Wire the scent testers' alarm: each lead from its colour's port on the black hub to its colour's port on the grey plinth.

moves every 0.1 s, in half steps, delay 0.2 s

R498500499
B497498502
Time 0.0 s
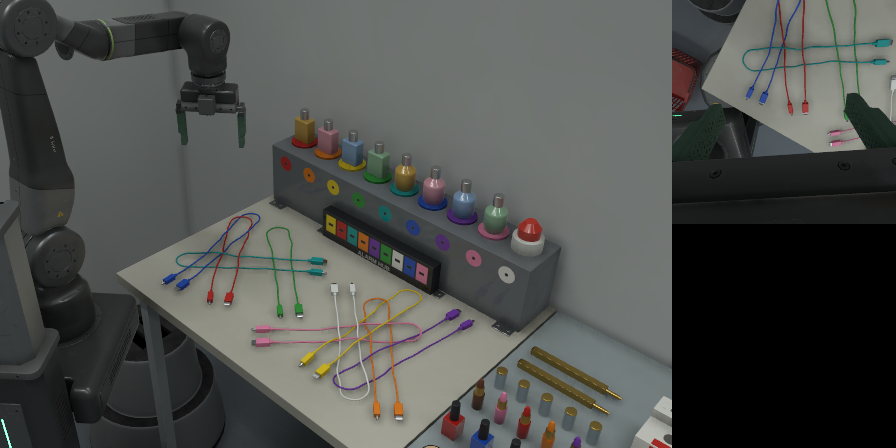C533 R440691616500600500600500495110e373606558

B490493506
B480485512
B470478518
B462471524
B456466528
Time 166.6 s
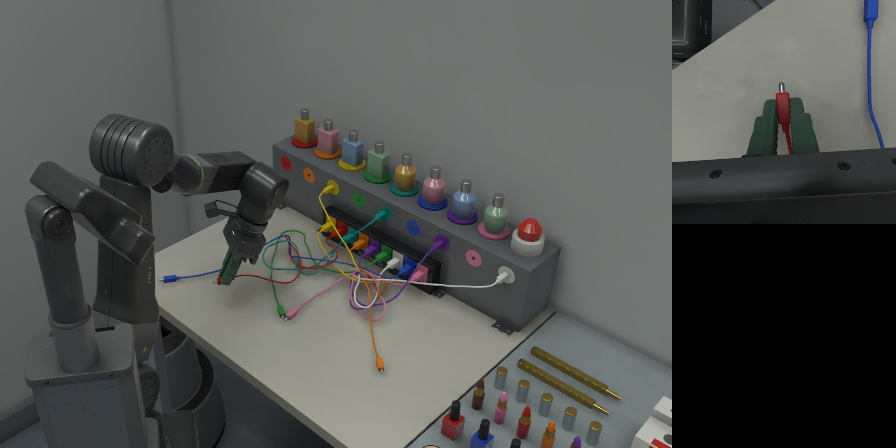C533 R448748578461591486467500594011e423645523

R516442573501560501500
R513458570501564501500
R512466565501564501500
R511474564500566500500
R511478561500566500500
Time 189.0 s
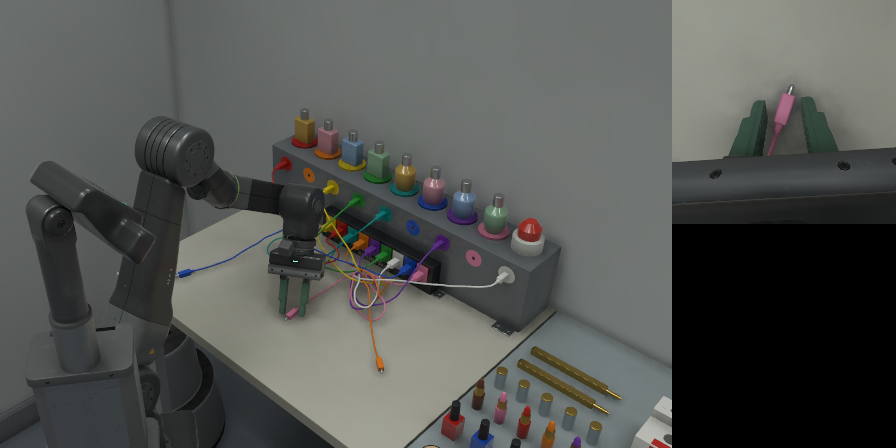C533 R484763564492590458402500521031e437653538

hold
hold
hold
R500478503
R504454507
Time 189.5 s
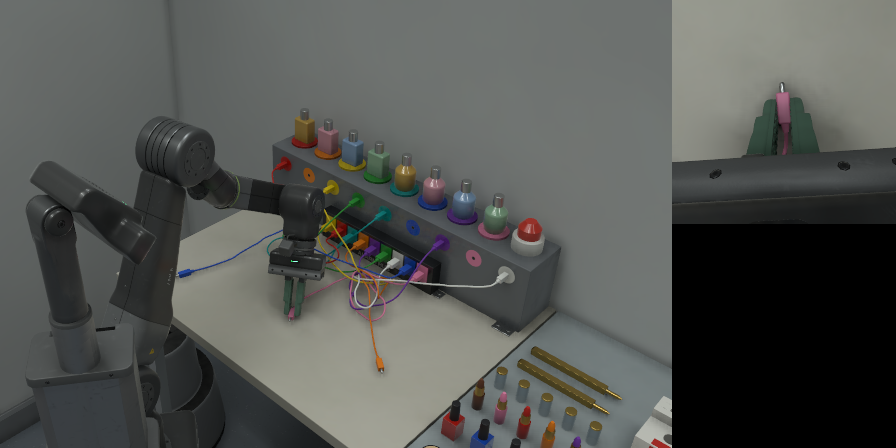C533 R484763564491590458402500521011e437653538

R517420512
R531396515500498500500
R549392514500486500500
R562402511500470500500
R568422505499454499500
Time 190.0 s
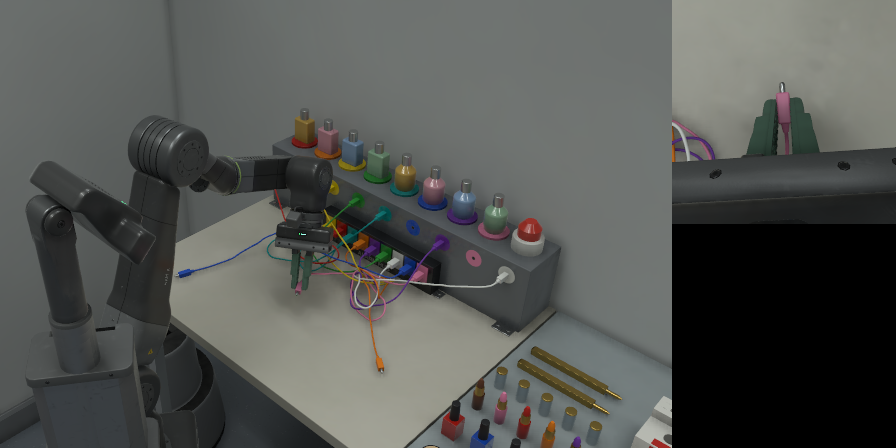C533 R489745567492591458402500519011e435651534

R566442501499442499500
R562458496499436499500
R561466495499436499500
R558474495499438499500
R558478495500438500500
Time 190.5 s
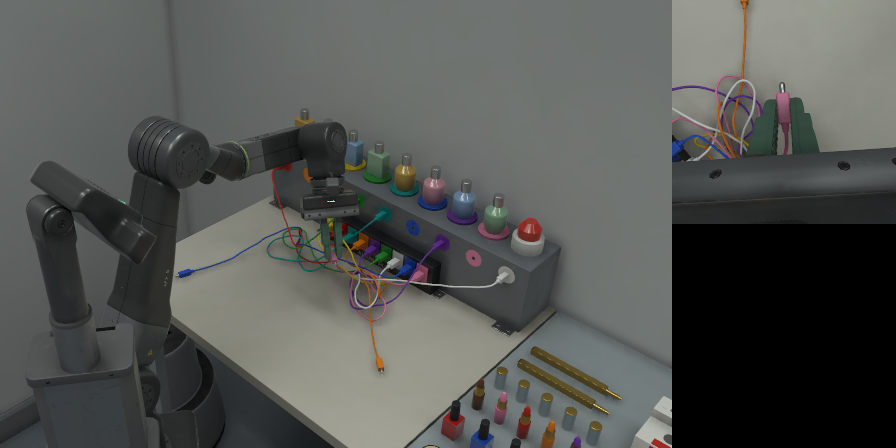C533 R506728568512590459404500472011e435650532

R558482495500436500500
R557484493501436499500
R555488495501436499500
R554490493500438500500
R554494493499438499500
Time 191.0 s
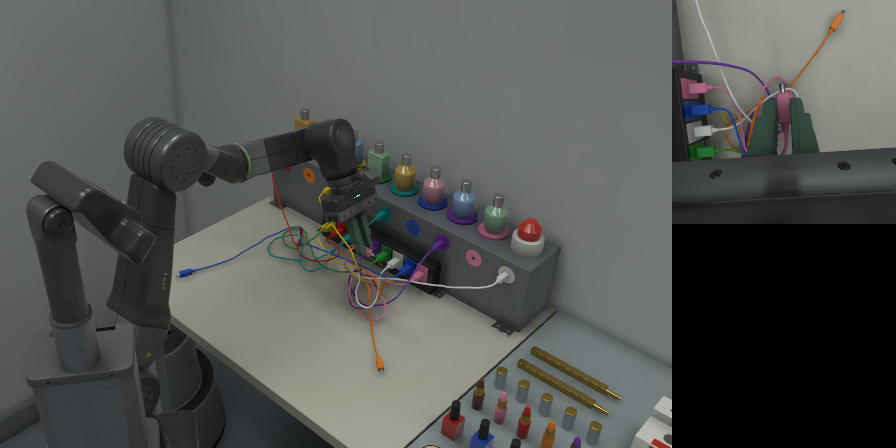C533 R522724567533590472435500424011e435648527

R555496495499436499500
R555498495500436500500
R555498495501438499500
R554500493501438499500
R554504493499436499500
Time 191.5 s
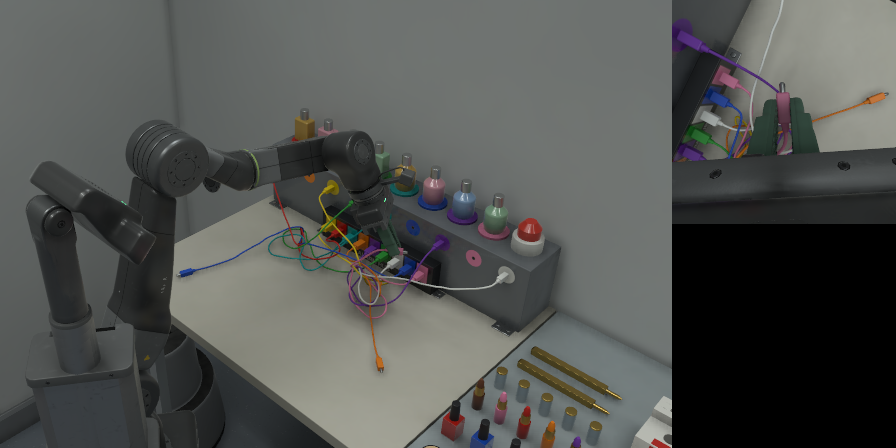C533 R537723566543590494487500401011e437647521

R557508493499436499500
R557510496500436500500
R558510498500436500500
R558516498499438499500
R561524501499448499500
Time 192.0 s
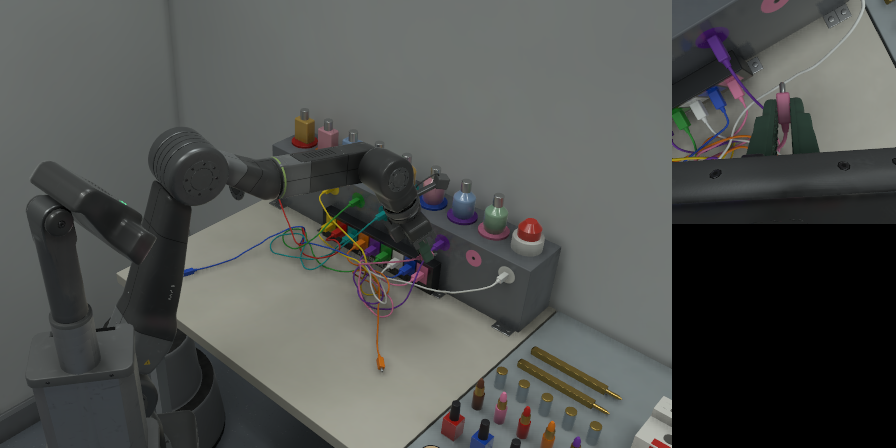C533 R553725565539590519544500410011e445650519

R561530503500460500500
R548530507500476500500
R528524507
R508510506
R501502501
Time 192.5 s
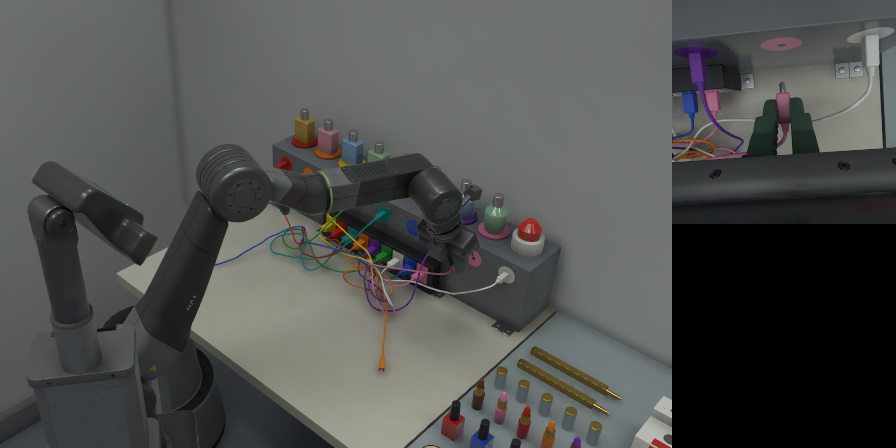C533 R568732566529590532573500432011e462658522

hold
hold
hold
R505500509
R514500517501500499500
R518500519
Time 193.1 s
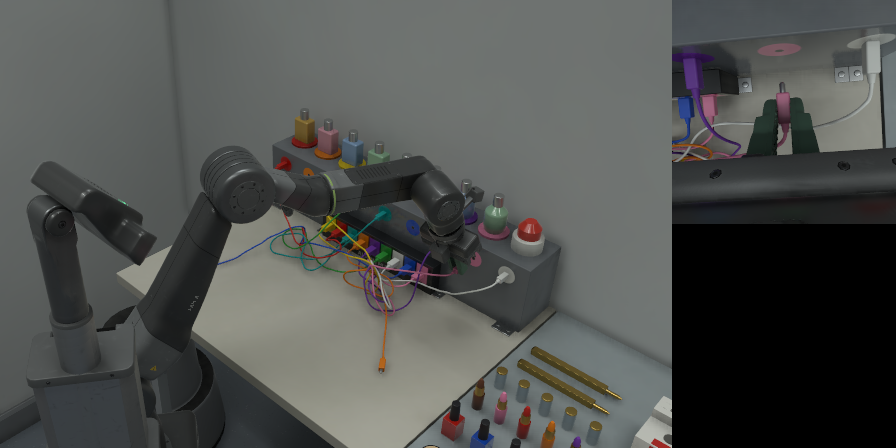C533 R568733567530590531573500431011e464659522

R515498516
R511498515
R508498512
R510498510
R510498510
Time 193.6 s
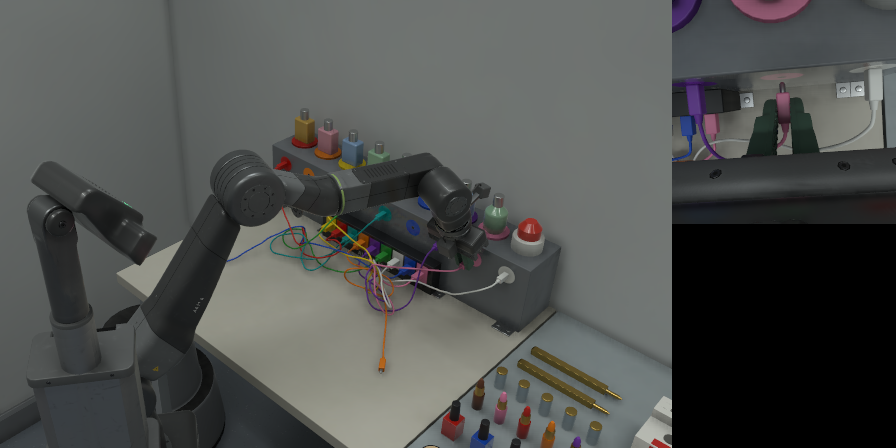C533 R573733571530590532573500431011e467662525

R512498513
R515498519
R516498518
hold
R504498504
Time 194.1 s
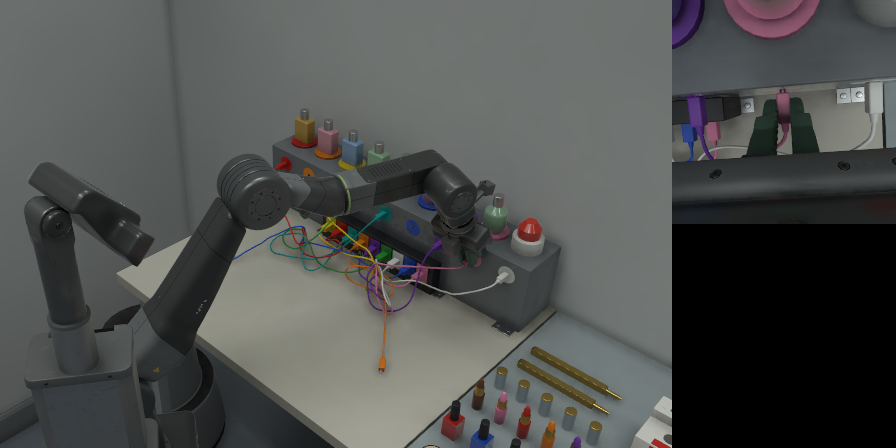C533 R575733573529591531573500431011e470665527

R499498499
hold
R497498500
hold
hold
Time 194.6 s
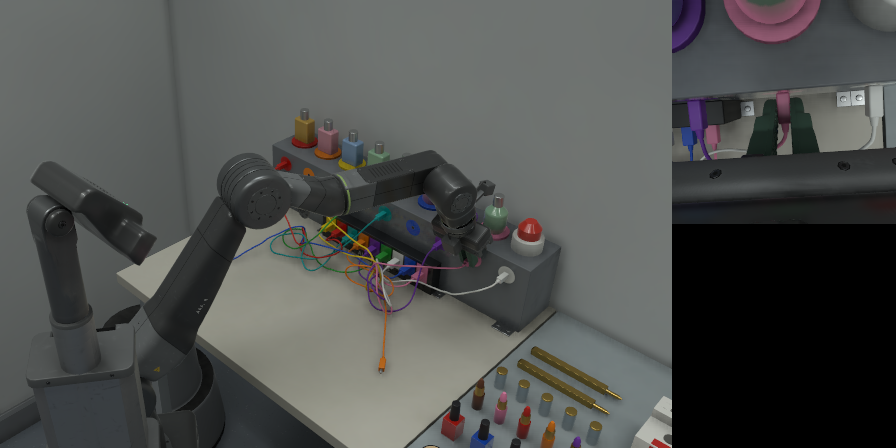C533 R575733574530590532573500431011e470665527

R497498500500500500516
hold
hold
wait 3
R496490496
R489474488
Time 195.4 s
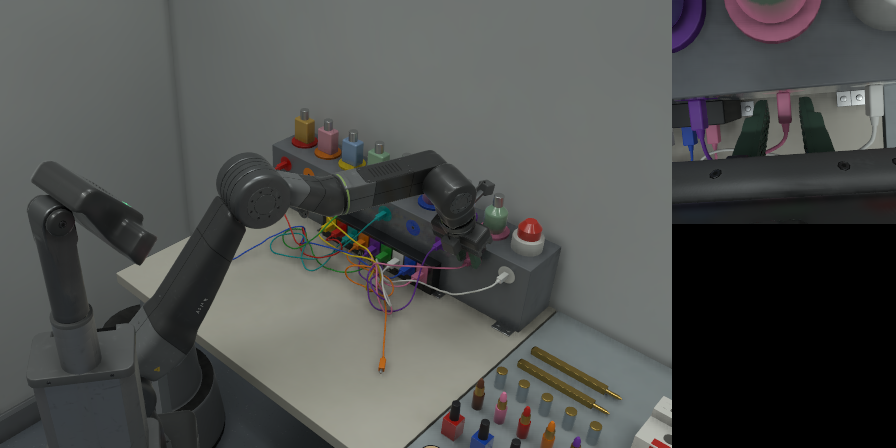C533 R575733574530590532573500431027e469665527

R474458475500510500500
R457448463499526501500
R448450459497542503500
R452464460496554504500
R459478465497560506500
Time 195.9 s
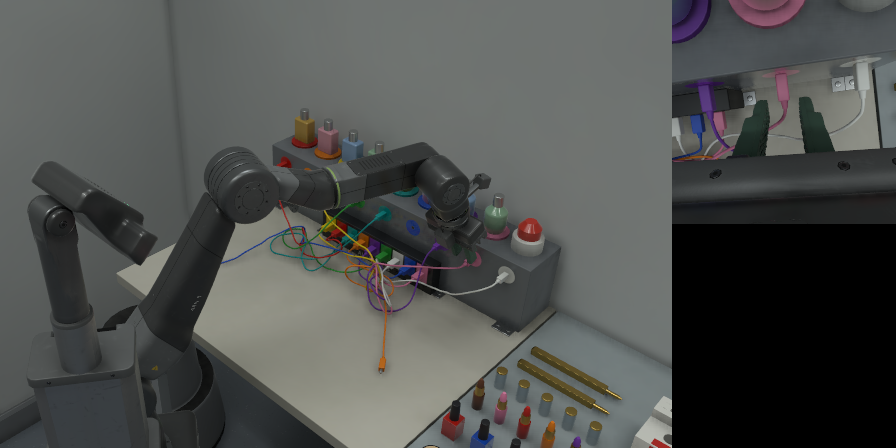C533 R570726569532590529566500425027e463659524

R460484469498560507500
R461488470498560507500
R461492470498560507500
R464494470498560507500
R464496470500560506500
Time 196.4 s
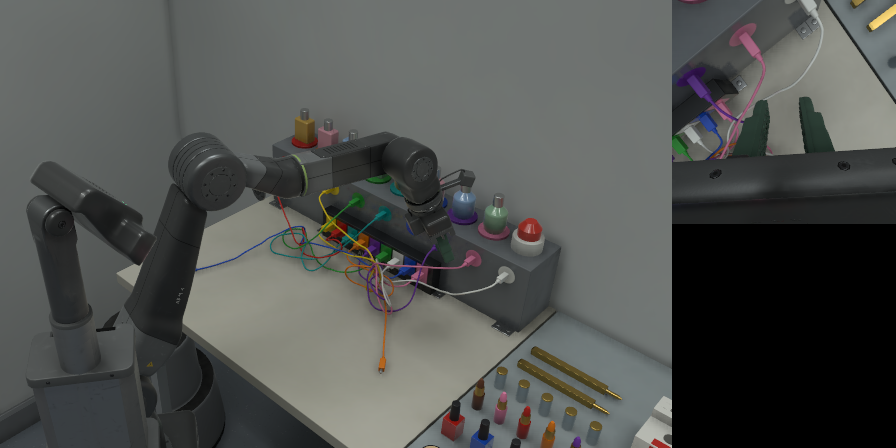C533 R559720560537592508520501402027e452653521

R465498475501562507500
R465500475501562507500
R467502473503560506500
R467502473503560506500
R468502475503560506500
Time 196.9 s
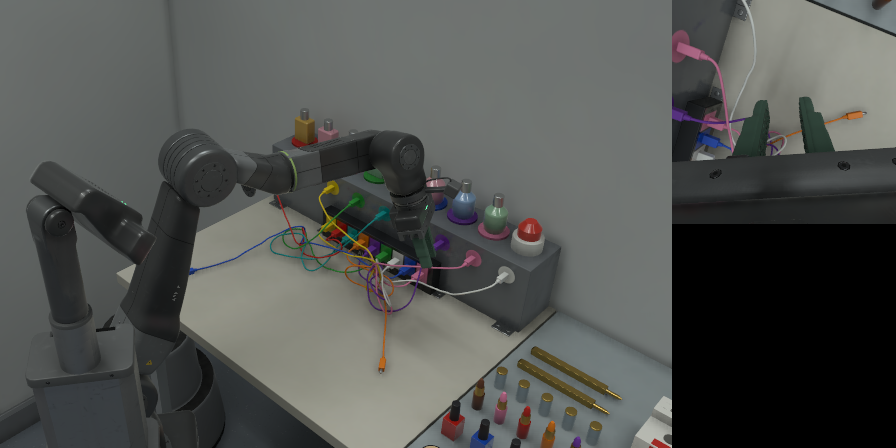C533 R550719552530595489465500406027e448651522

R468506478504560504500
R468508478504560504500
R470506476507560504500
R472508476506560503500
R474510478506560503500
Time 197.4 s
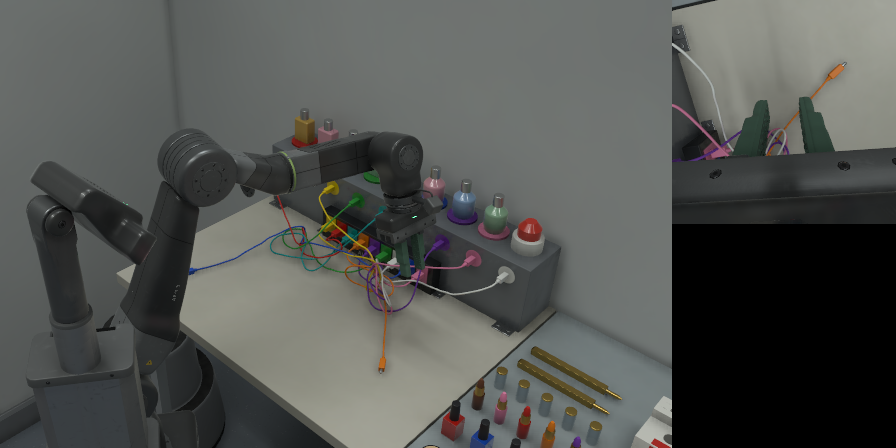C533 R542721546517596479421500439027e448651521

R474512481507560502500
R475512482507560502500
R476514484506560500500
R479520487506560500500
R485518490506552500500
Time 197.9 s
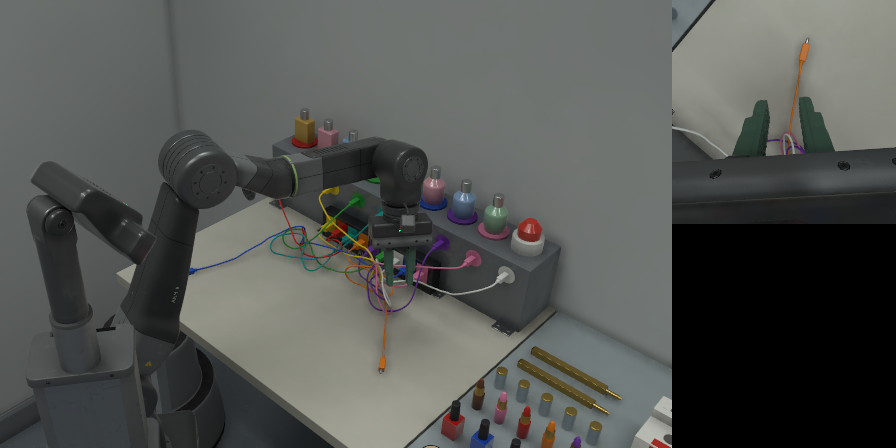C533 R535724541503598479400501490027e449651519

R492514494504538499500
R494508497501522499500
hold
R497500500500502500500
hold
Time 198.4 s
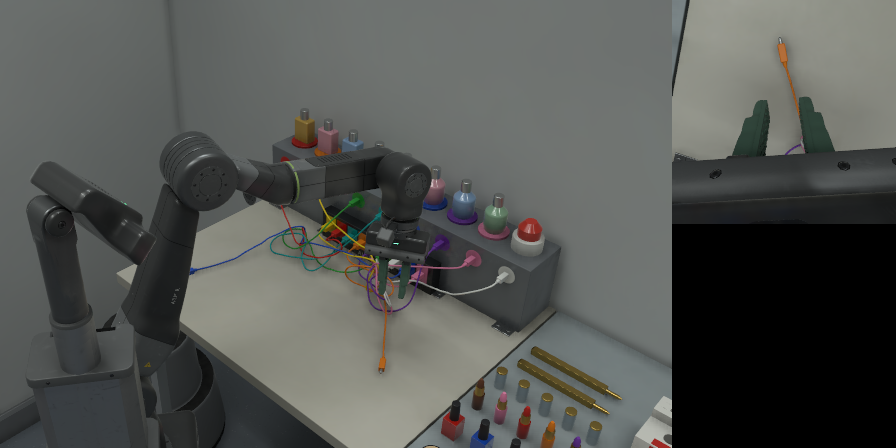C533 R532728538495599484405500530027e449651518

hold
hold
hold
R499500501
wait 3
R496508498491494503500
R496524496481488506500
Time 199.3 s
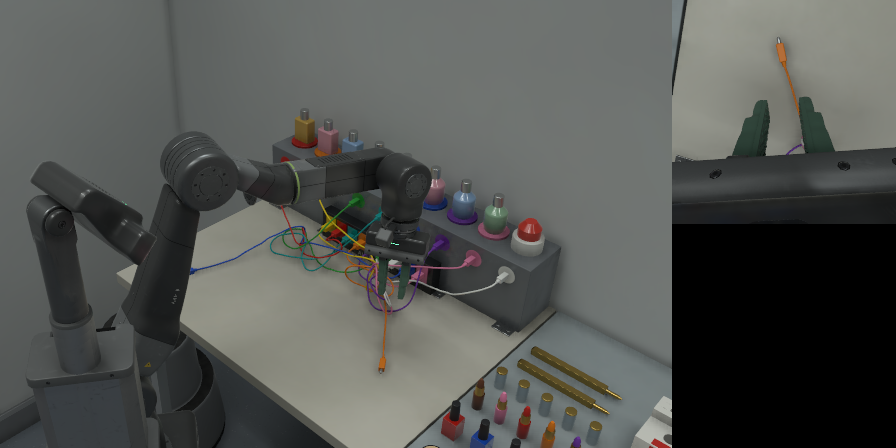C533 R532728538495599484405500531027e450651518

R493556490470482509500
R491582481466480507500
R490598474474484505500
R490598469486492502500
R491582470
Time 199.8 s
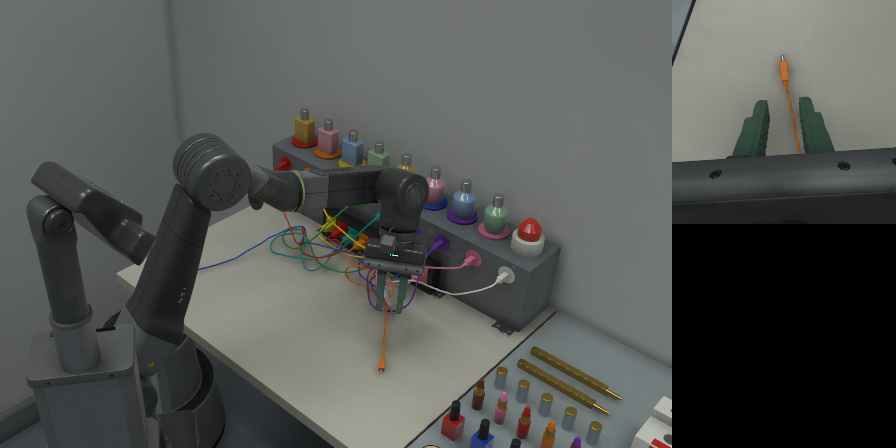C533 R531739536493593465402500520027e454655524

R492562474
R495544480
R496532484
R498522489
R496516493500500500473
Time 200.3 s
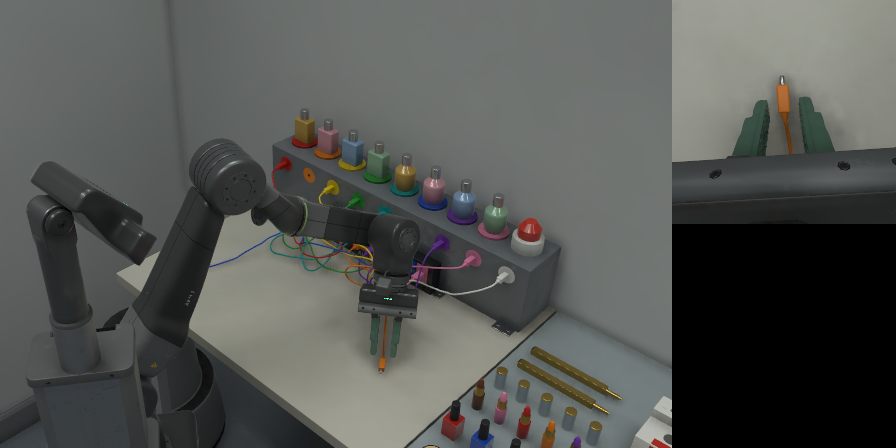C533 R529759529493591459401500516027e460658526

R497508497
hold
R499498499
hold
hold
hold
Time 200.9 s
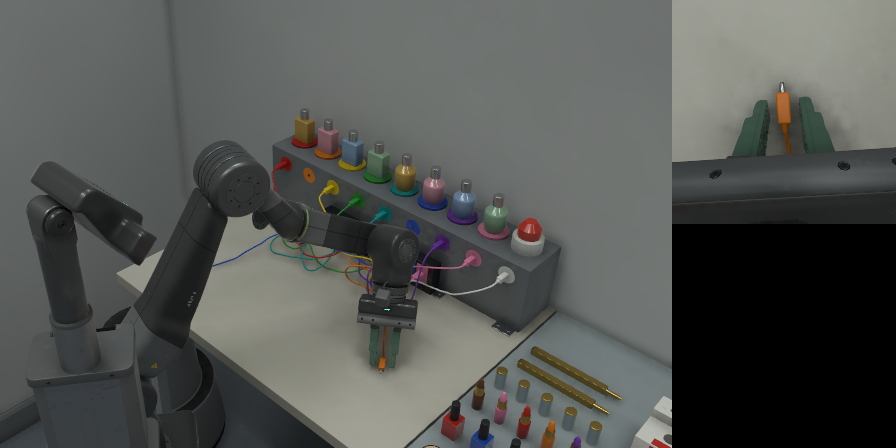C533 R529763528493591459401500516027e461659526

hold
hold
hold
R497480506
R497456514
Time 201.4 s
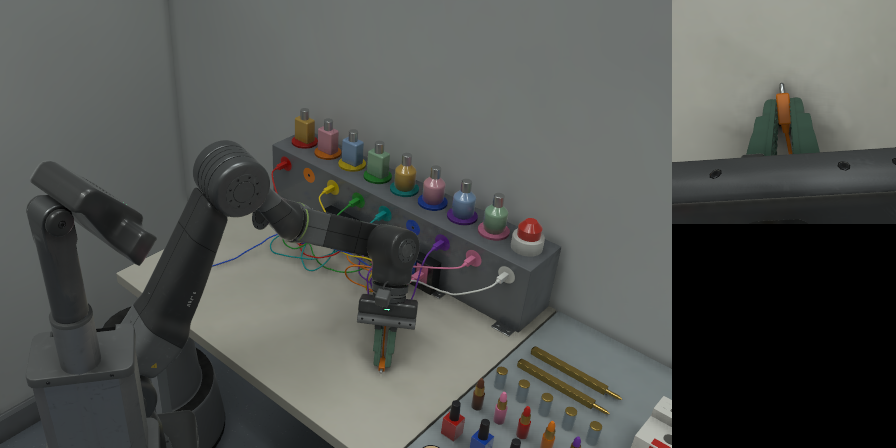C533 R529763527493591459401500517011e461659526

R492424535
R485402555500498500500
R473400574500492500500
R465412585500482500500
R459428593500464500500
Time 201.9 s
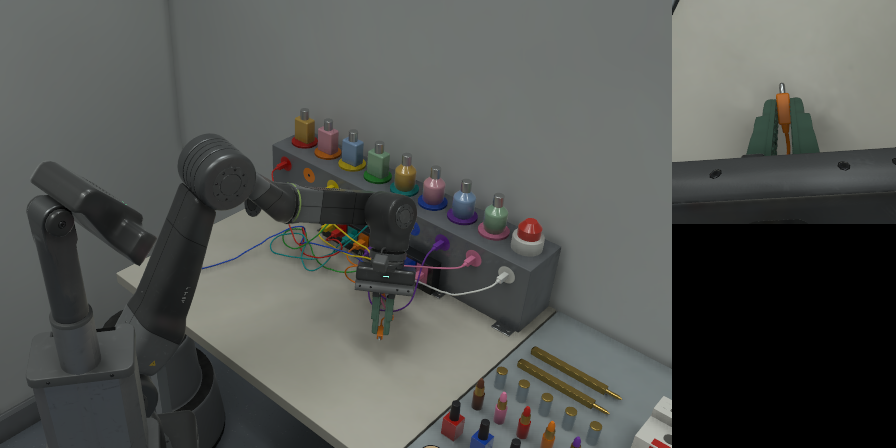C533 R527746536494591459401500515011e455656526

R457438598500448500500
R456452599500440500500
R454462595500438500500
R456472590500436500500
R457476586500436500500
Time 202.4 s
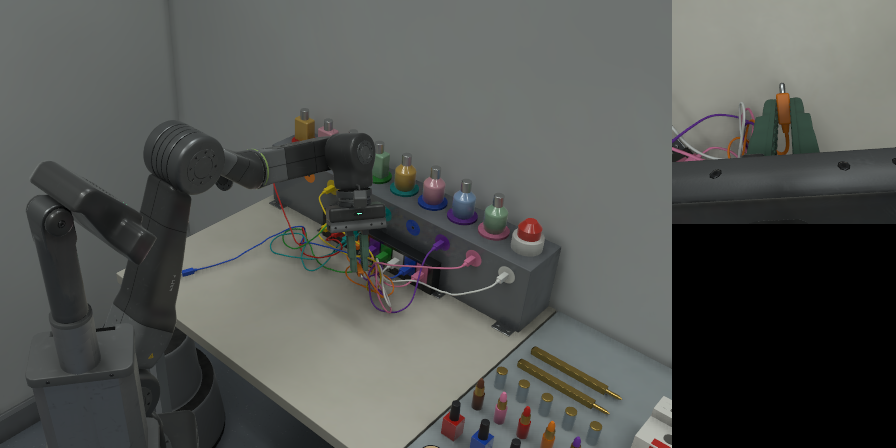C533 R516729562511591459403500474011e442652530

R459480585500436500500
R459484585500436500500
R459486582500436500500
R461490581501438501500
R461494581501438501500
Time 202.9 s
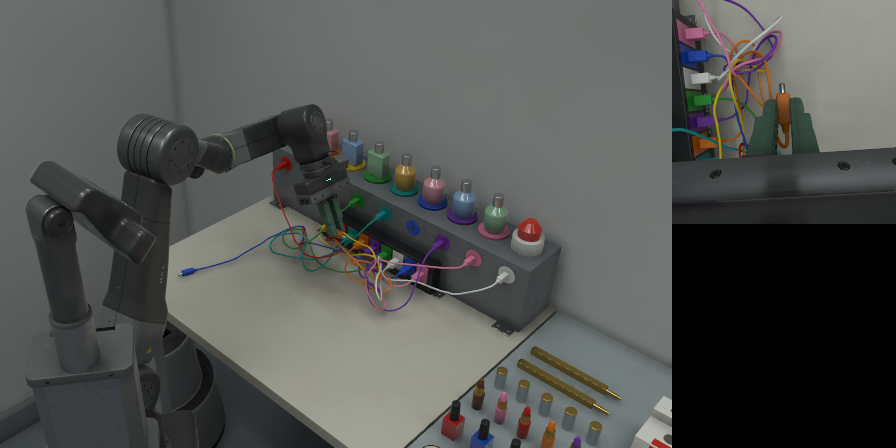C533 R505724585533590472435500424011e431649532

R461496581501436499500
R462496579501436499500
R461498578501436501500
R462502579501436501500
R462504579500436500500
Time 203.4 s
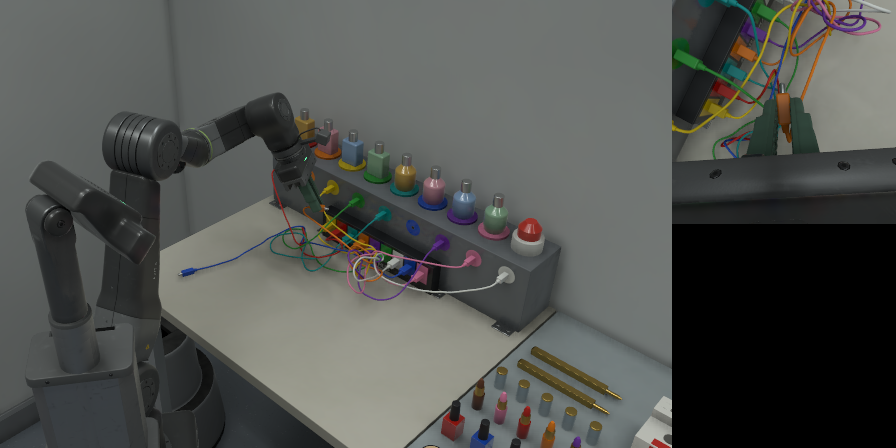C533 R496723607543590494487500401011e425649534

R462508579500436500500
R463510581501436501500
R465512582501438501500
R465516582503438500500
R469524584501448499500
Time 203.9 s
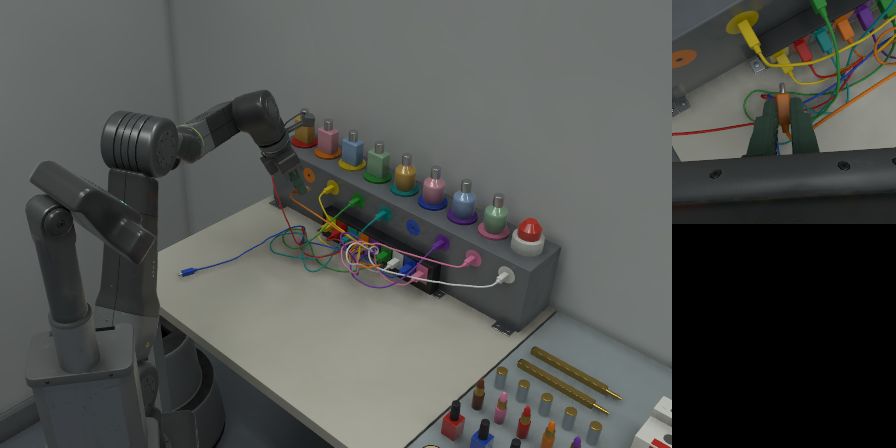C533 R486725629538590519545500411011e423650538

R478528578500462500500
R487530559500478500500
R496524534
R500510511
hold
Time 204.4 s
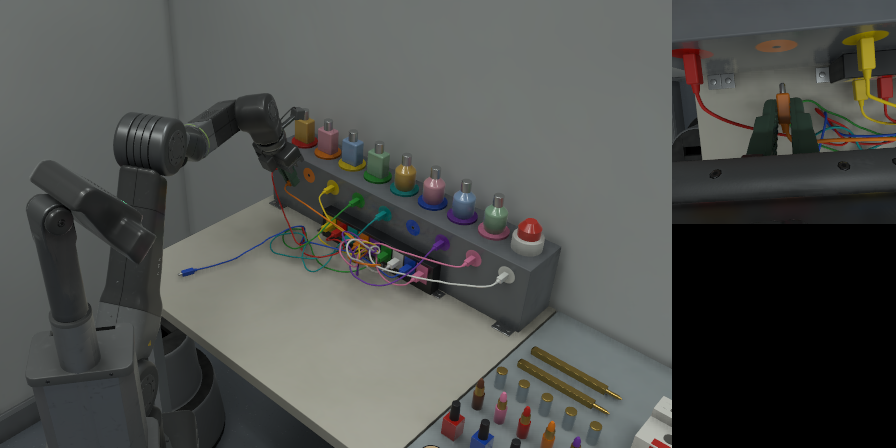C533 R480732648530590531573499432011e424656549

hold
hold
hold
R499498499
R500498500
R508498506
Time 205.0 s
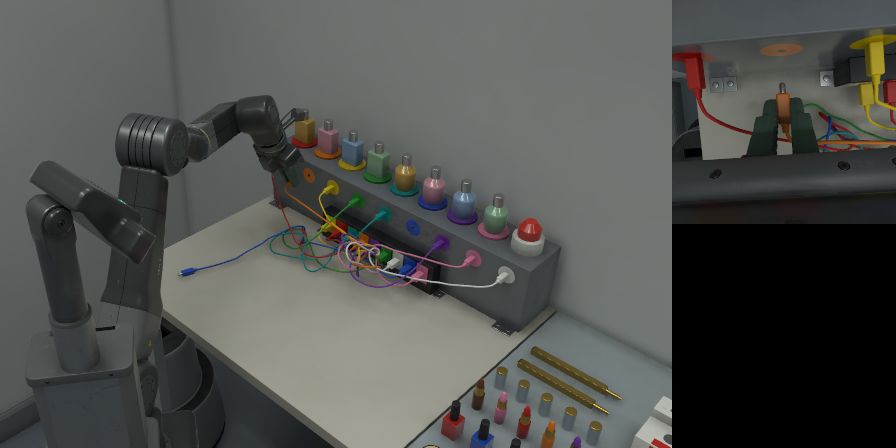C533 R481733649530590531573499432011e424657551

R517498512
R518498513
R514496515
R511498512
R510498510
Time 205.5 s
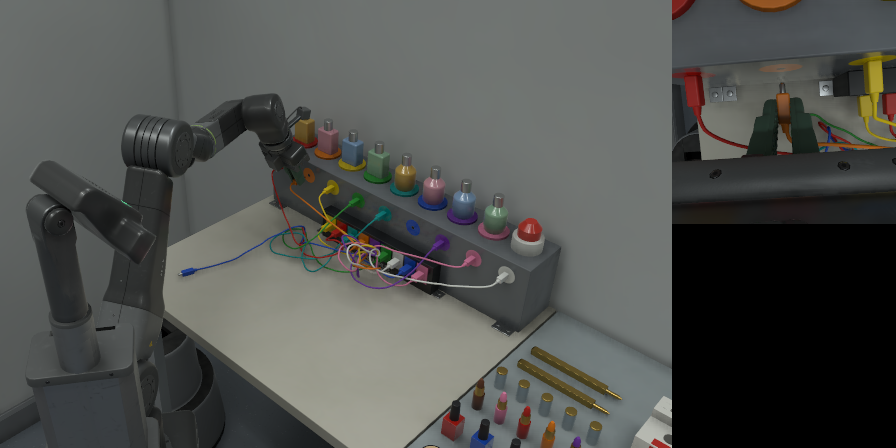C533 R484733652530590531573499432011e426659553

R508496509
R510498510
R512498513
R516498518503500500500
R515498516
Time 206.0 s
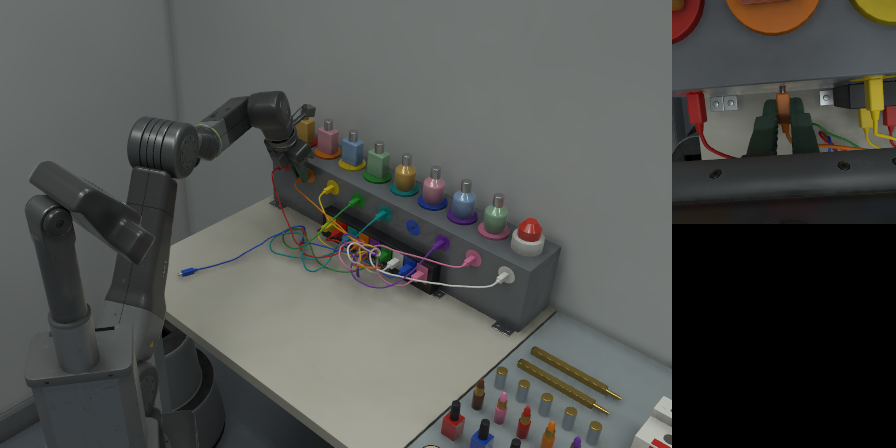C533 R487733655529591530573499432011e428662557

R511498512
R501498504
R497498500
R497498497
hold
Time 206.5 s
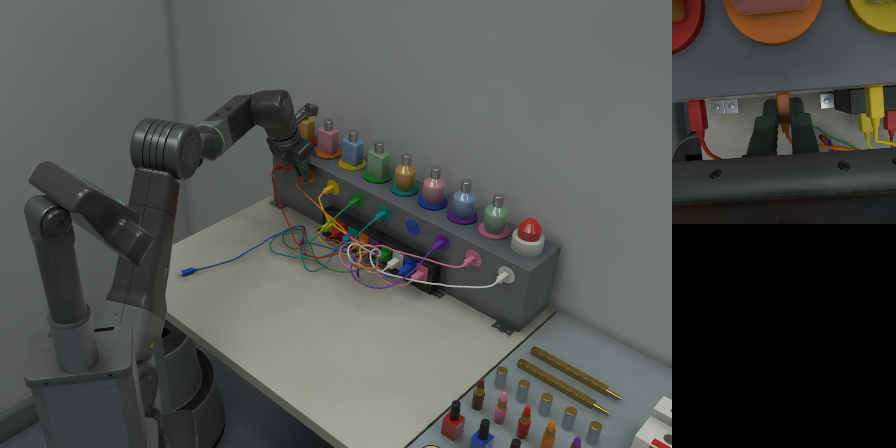C533 R487733656529591530573500432011e429663558

hold
R499498499501500499516
hold
hold
R499498499500500500500
R496494496
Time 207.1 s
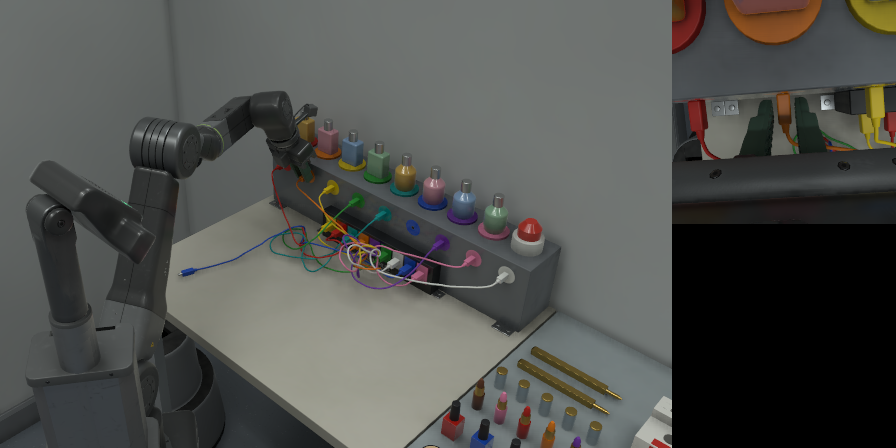C533 R487733656529590531573500432027e428662557

R489478488
R478462477500496500500
R462450459499480501500
R447450446497462503500
R444456443497448503500
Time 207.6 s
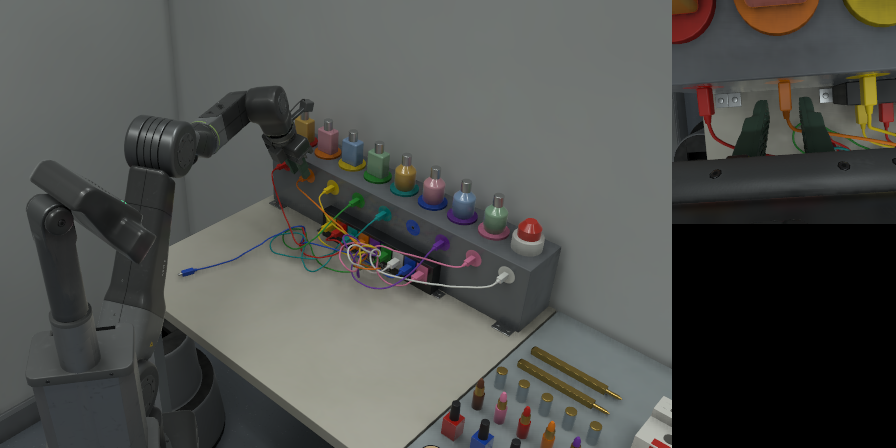C533 R484728653528591532575500434027e427660554

R447470446494442503500
R451482450493438501500
R451488453493438501500
R452490455493438501500
R453492456493436501500
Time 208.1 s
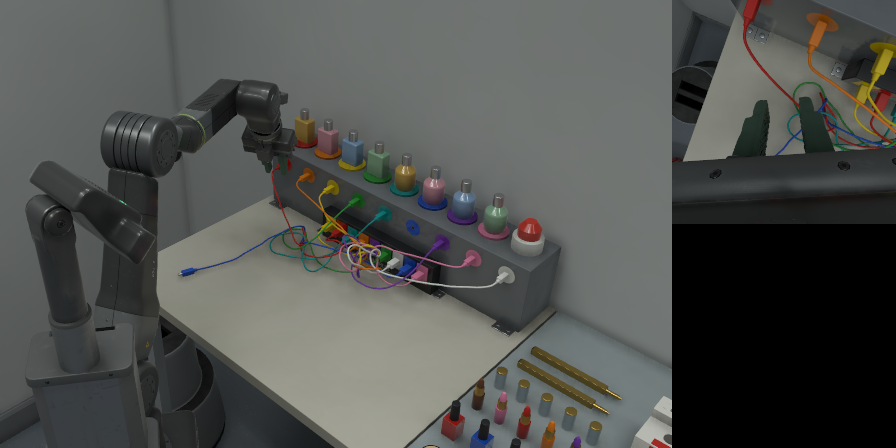C533 R471720639509592537598499478027e423650538

R456494456494436500500
R458496458494438500500
R458500458493438498500
R459500459493438498500
R457502460494438497500
